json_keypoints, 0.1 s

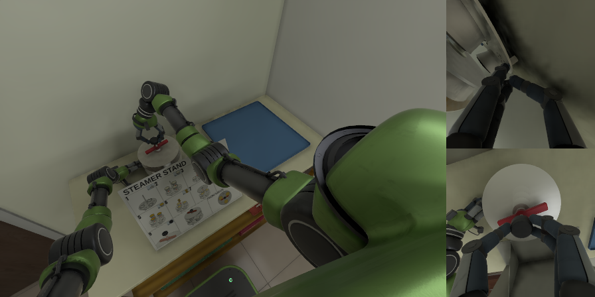R 733 -86 199, 0 0 -100, -14 -99 0, 28, tips 0 -23 145, 12 22 146, -12 22 146. L 781 22 22, 41 -77 -48, 32 62 -72, 0, tips 0 -9 135, 12 -27 158, -12 -12 156. Base. Head -33 51. Camera 97 -41 838, 52 -34 -78, -54 -84 0
{"right": {"points": [733.0, -86.5, 319.0, 736.4, -62.7, 199.0, 729.6, -110.0, 199.0], "thumb": [0.0, -22.7, 144.8], "index": [11.5, 22.1, 146.4], "middle": [-11.5, 22.3, 146.2]}, "left": {"points": [732.1, 115.2, 80.1, 784.0, 28.4, 14.8, 777.7, 16.1, 29.2], "thumb": [0.0, -8.6, 135.3], "index": [11.5, -27.3, 157.8], "middle": [-11.5, -12.2, 156.0]}, "base": [0.0, 0.0, 0.000], "head": [-0.576, 0.898]}

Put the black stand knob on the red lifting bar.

{"right": {"points": [733.9, -86.4, 316.7, 736.7, -71.0, 196.6, 732.2, -103.5, 196.8], "thumb": [0.0, -9.7, 140.4], "index": [11.5, 10.7, 142.9], "middle": [-11.5, 11.2, 142.8]}, "left": {"points": [730.7, 113.0, 75.3, 782.7, 27.3, 8.4, 776.4, 14.8, 22.6], "thumb": [0.0, -10.6, 133.9], "index": [11.5, -10.3, 155.5], "middle": [-11.5, -10.3, 155.5]}, "base": [0.0, -0.1, 0.000], "head": [-0.579, 0.898]}
